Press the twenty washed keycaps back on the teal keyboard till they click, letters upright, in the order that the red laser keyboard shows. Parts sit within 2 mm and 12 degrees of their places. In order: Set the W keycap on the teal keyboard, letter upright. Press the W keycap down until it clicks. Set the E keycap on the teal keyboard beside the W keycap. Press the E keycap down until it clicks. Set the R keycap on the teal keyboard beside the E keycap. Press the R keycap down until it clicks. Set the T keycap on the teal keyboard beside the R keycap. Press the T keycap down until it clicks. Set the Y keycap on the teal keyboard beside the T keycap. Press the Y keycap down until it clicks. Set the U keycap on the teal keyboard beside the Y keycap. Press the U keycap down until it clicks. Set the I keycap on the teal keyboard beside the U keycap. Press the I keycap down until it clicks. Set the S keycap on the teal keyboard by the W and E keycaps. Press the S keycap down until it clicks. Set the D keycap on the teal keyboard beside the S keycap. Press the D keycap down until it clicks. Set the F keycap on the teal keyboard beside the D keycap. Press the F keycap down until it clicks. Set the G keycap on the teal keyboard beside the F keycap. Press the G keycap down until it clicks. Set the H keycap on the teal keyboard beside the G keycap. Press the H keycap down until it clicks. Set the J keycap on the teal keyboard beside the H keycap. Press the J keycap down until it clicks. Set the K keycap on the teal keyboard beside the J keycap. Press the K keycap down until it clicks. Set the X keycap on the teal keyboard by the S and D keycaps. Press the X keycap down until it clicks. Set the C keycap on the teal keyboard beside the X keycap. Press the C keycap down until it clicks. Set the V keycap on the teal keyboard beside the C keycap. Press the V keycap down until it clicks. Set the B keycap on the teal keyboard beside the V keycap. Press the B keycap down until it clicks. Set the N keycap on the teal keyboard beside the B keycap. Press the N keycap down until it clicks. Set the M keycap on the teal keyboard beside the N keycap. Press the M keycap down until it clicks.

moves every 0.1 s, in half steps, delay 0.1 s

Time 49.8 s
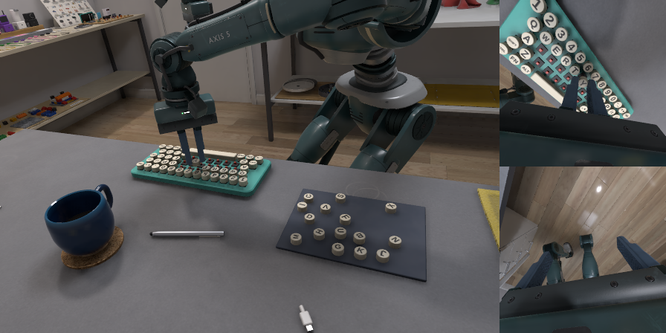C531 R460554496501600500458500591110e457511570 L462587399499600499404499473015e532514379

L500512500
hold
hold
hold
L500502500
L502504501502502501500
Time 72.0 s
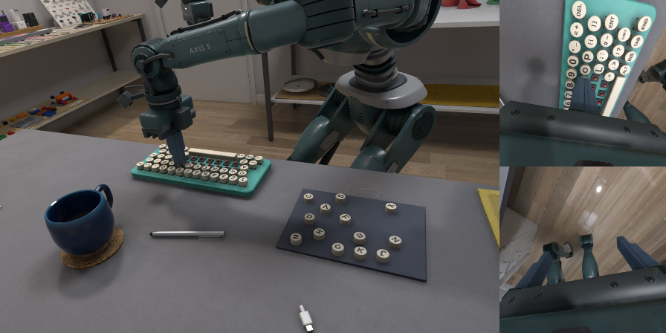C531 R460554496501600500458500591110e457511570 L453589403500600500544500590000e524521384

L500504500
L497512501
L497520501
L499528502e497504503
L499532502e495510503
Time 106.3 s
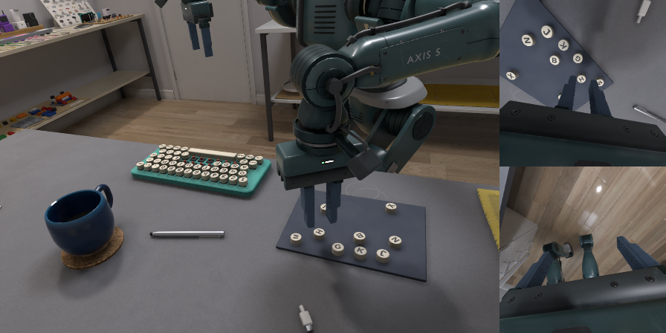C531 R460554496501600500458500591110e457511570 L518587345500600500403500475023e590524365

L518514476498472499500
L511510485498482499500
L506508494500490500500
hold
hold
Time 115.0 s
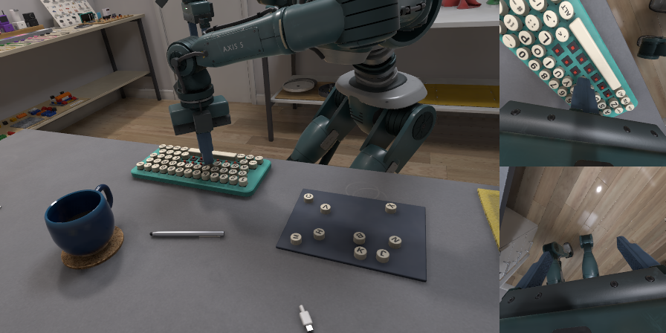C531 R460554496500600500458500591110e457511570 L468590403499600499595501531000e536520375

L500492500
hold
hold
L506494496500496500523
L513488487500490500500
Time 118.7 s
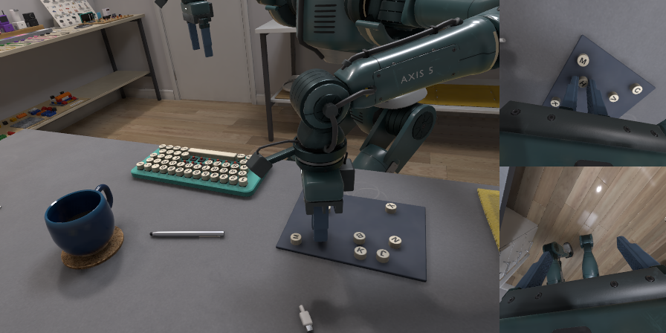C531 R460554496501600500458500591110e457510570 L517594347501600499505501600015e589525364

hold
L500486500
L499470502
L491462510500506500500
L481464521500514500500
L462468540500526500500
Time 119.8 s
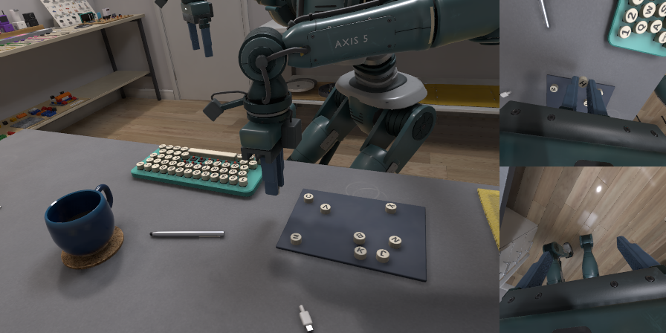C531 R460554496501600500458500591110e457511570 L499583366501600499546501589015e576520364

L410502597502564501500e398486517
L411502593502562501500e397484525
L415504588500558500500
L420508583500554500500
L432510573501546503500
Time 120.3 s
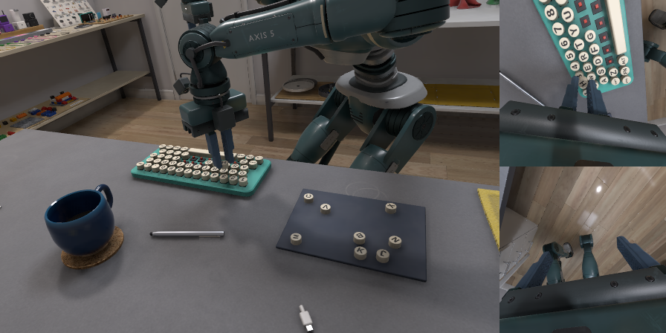C531 R460554496500600500458500591110e457511570 L476583391501600499586500551015e549517369

L445510560501538503500
L459510543501530503500
L469508530500520500500
L482506517500512500500
L491504510
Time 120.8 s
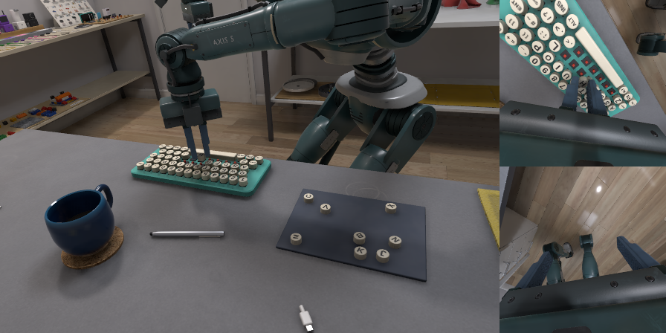C531 R460554496500600500458500591110e457511570 L464586404501600500597500524015e533519377

L495502503499502502500e497494503
hold
hold
hold
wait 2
L502508501501500498500
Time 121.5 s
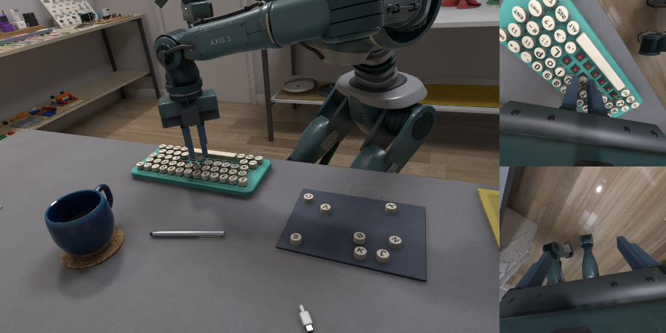C531 R460554496501600500458500591110e457511570 L463586404500600499597500522015e532519378

L503514499
L502516501
L500512500
hold
hold
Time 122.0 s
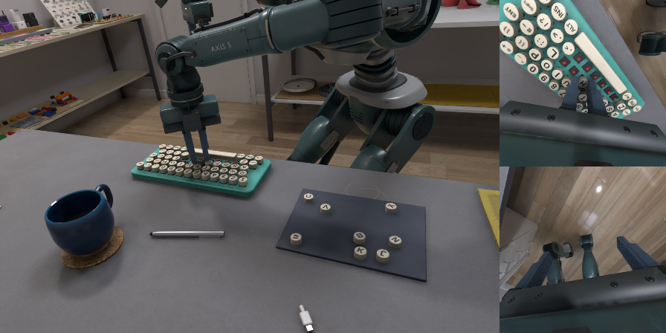C531 R460554496501600500458500591110e457511570 L463589404500600500597500522015e531520378

hold
L498502499
L498502499499502502500
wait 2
L500502500500500500510
L500502500500500500507
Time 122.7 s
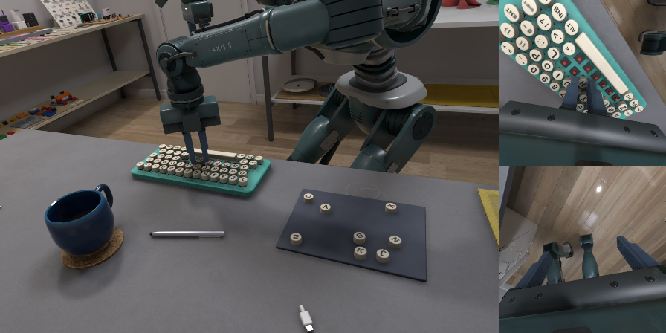C531 R460554496501600500458500591110e457511570 L463590404500600499598501521015e532520378

hold
hold
hold
L502498501
L502494501
hold
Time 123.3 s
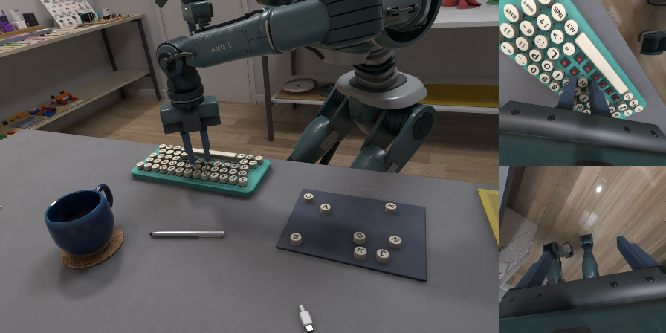C531 R460554496501600500458500591110e457511570 L463589404500600499598500521022e532520378

hold
hold
L499500497500500500478
hold
L500500500
hold
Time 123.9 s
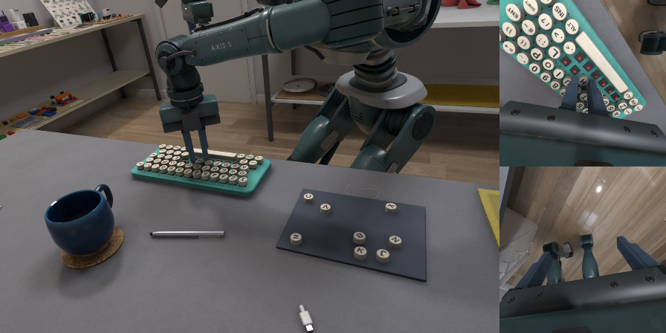C531 R460554496501600500458500591110e457511570 L463589404500600499598501521012e532520378

hold
hold
hold
L500506500
L497514501
L500522500
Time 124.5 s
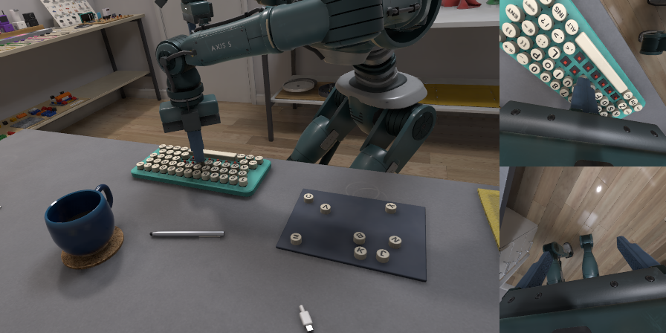C531 R460554496501600500458500591110e457511570 L463589404500600499598501521000e532520378

L500530500
L500532500
L500526500
L500510500
L500494500
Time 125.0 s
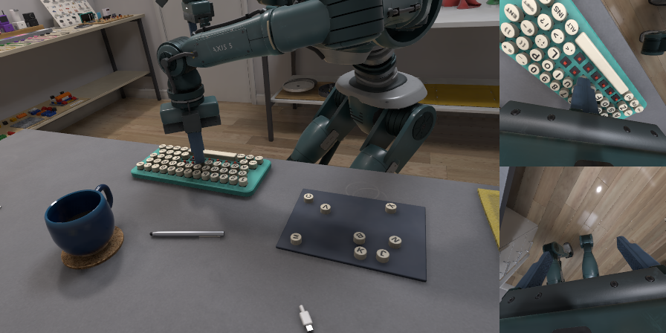C531 R460554496500600500458500591110e457511570 L463590404499600499598501521000e531521378

L500490500
L499490502
hold
hold
L504494493500496500523
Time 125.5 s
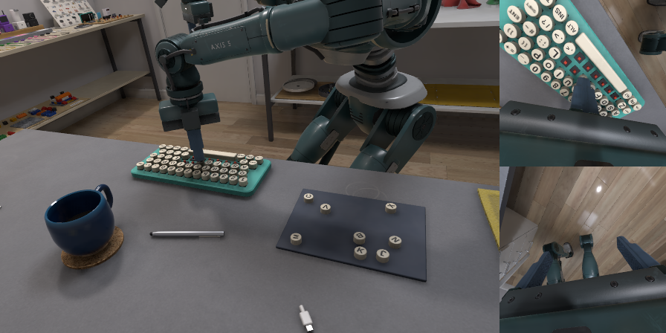C531 R460554496501600500458500591110e457511570 L463588404500600499598500521000e532520378

L513490487500492500500e513490492
L528486473500486500500e529488482
L543488459500480500500e549490472
L563490441500472500500e569494463
L578492429500464500500e589494460
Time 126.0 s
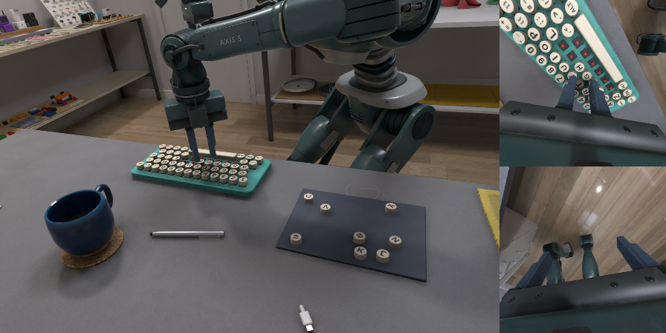C531 R460554496501600500458500591110e457511570 L468586399500600499595501531023e538518374

L587494419500458500500e601498461
L594496413501456498500
L597498410501454498500
L597500410500454500500
L595500409500454500500
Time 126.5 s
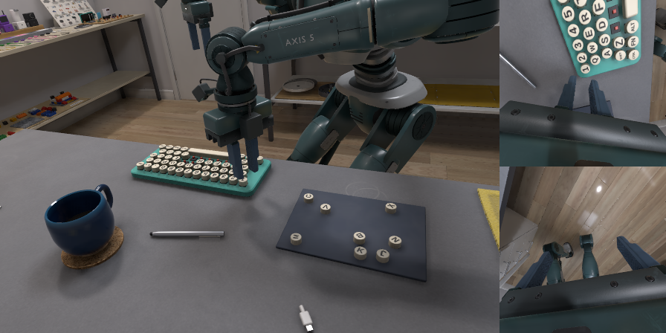C531 R460554496501600500458500591110e457511570 L491584377500600499577501564023e565519365

L595500409501454498500
L595502409501454498500
L596504411500456500500
L591508416498458499500
L582512422499460497500
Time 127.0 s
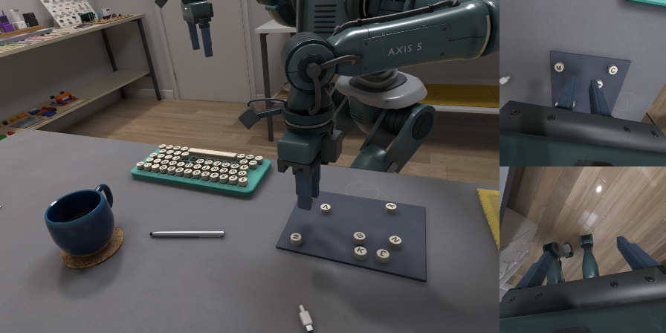C531 R460554496501600500458500591110e457511570 L517585353499600500544500590023e591525365

L570516432501466498500
L560518444500472500500
L545516458498478499500
L531514470498484499500
L516510482500492500500
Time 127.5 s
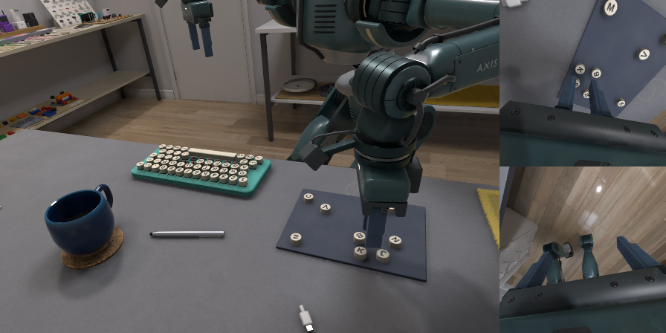C531 R460554496501600500458500591110e457511570 L535589337500600500516500599023e603528368

L509508490500496500500
hold
L503500499
L500500500
hold
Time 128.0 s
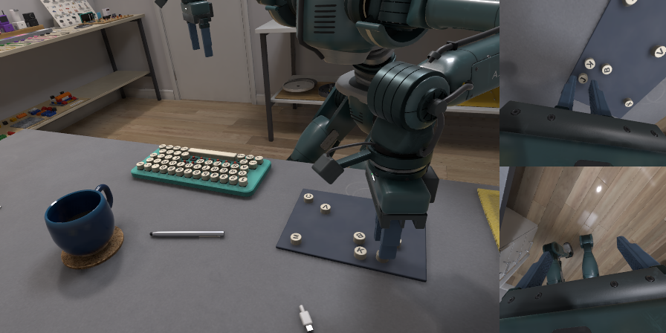C531 R460554496501600500458500591110e457511570 L538590334500600500512500599023e604528368

hold
L500500500
L500504500
L499512502
L499516502
L499516502
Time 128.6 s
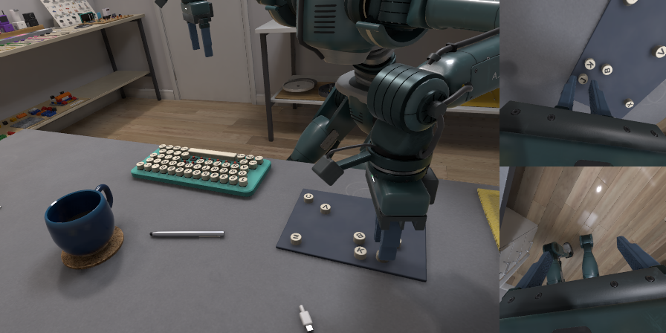C531 R460554496501600500458500591110e457511570 L537591334500600500512500599023e604529368

L498512499
hold
hold
hold
L502500501500500500477
hold
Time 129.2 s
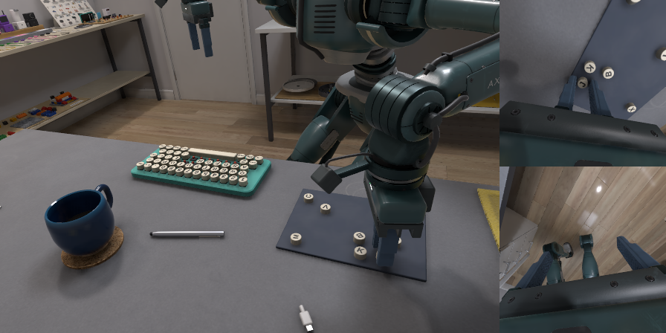C531 R460554496501600500458500591110e457511570 L537594334500600500512500599023e603529368

L500500500
hold
hold
hold
L500484500
L497470501
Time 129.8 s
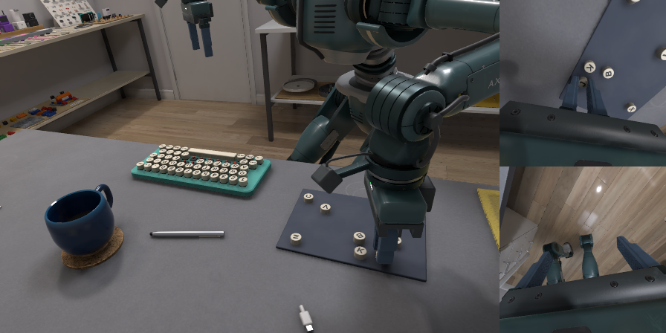C531 R460554496501600500458500591110e457511570 L537594334500600500512500599015e603529368

L491462510
L479464520
L459470535
L443476551
Re500502500 L425484568e452480486
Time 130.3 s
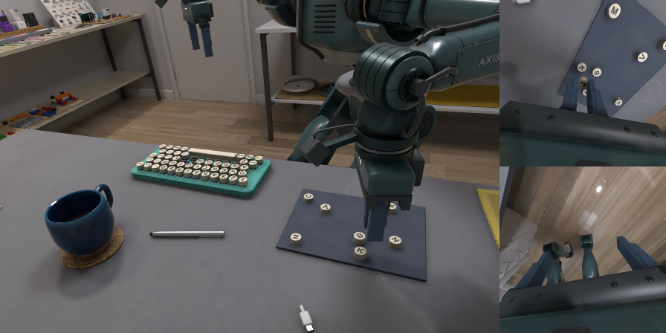C531 R460554496501600500458500591110e457511570 L533585339500600499512501599015e602528368

L415490580500498500500
L408494583500498500500
L406500589
L402500588
L402500588502498501500e399480499
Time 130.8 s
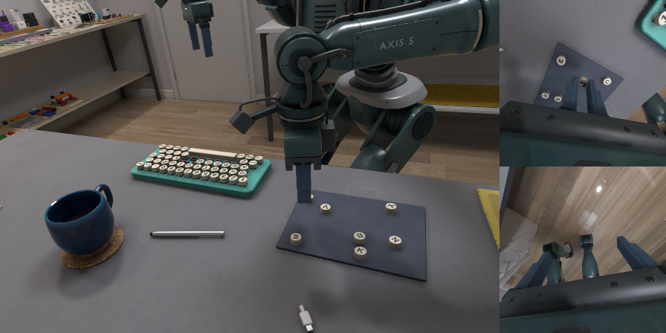C531 R460554496501600500458500591110e457511570 L510583359501600499511501599015e584522364

L404502589e397478506
L401500590e392480515
L401500590e391484523
L404502589
L410506582
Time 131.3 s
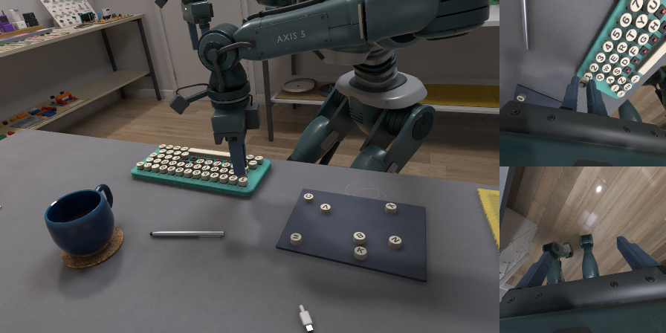C531 R460554496501600500458500591110e457511570 L484583383501600500510500600015e556517367

L414508575499498502500
L426510564
L440510556e437502538
L455510540e454500531
L468508527
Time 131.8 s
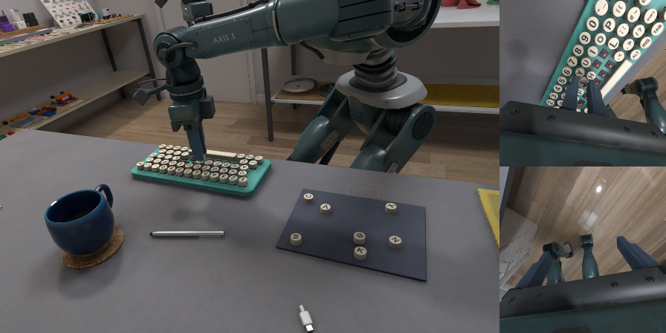C531 R460554496500600500458500591110e457511570 L463585402500600500509500600015e533518377

L480506517
L491504510
L497502503
hold
hold
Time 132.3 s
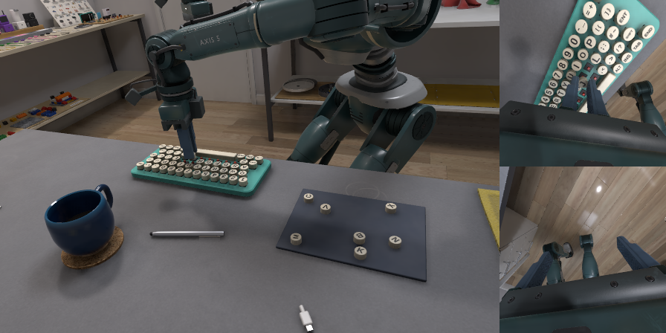C531 R460554496501600500458500591110e457511570 L458586407500600500509500600015e527519381

hold
L498506499
L498512499500502500500
L498514499
L500512500
hold
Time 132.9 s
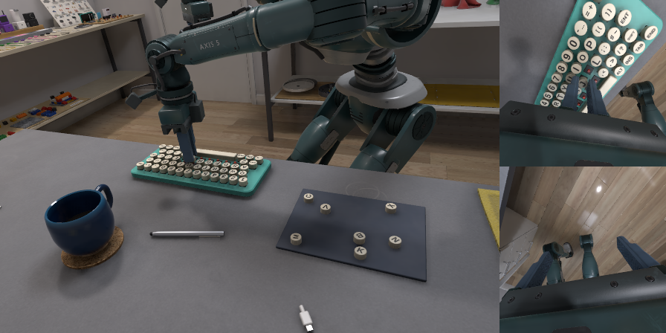C531 R460554496501600500458500591110e457511570 L458589407500600500510500600015e527520381

hold
hold
L501502498
L503504499502498501500
hold
hold
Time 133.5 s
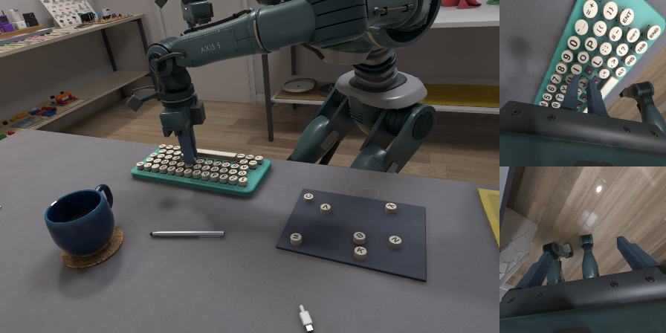C531 R460554496501600500458500591110e457511570 L458589406499600500509500600015e527520381

hold
L500502500500500500510
L500502500500500500507
hold
hold
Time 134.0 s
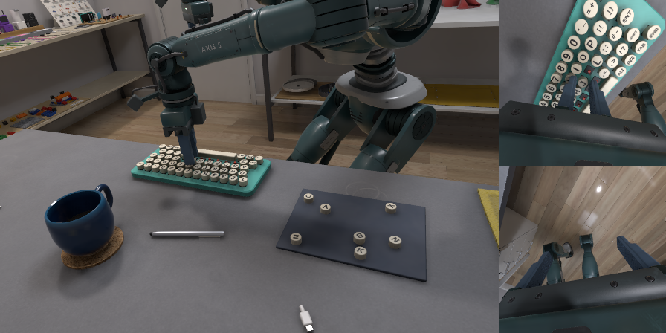C531 R460554496501600500458500591110e457511570 L458589406499600500509500600022e527520381

hold
L500498500
L500496500
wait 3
L500500500500500500478
hold
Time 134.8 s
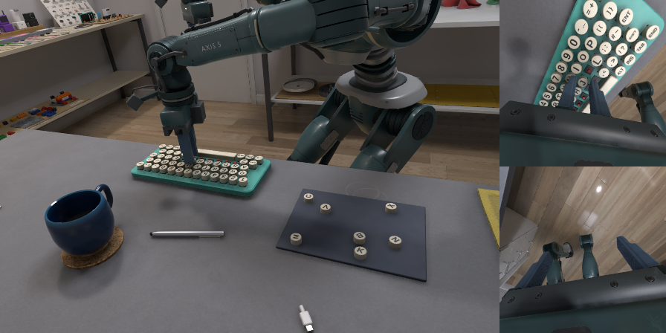C531 R460554496501600500458500591110e457511570 L458589407499600500509500600022e528520381

hold
hold
hold
hold
hold
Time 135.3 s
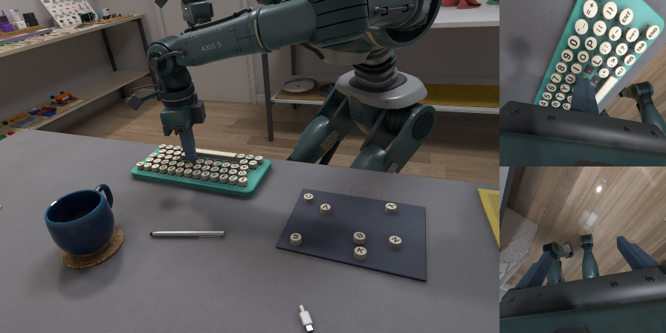C531 R460554496501600500458500591110e457511570 L458589407499600500509500600000e528520381

L500506500
L500512500
L500522500
L500530500
L500532500
L500528500
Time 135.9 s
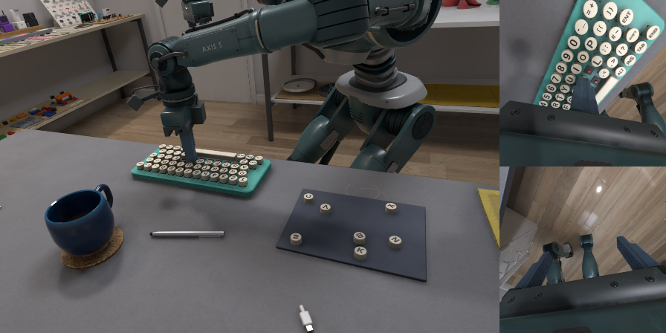C531 R460554496500600500458500591110e457511570 L458589407499600500509500600000e527521381

L500510500
L500494500
L500490500
L500490500500500500500
hold
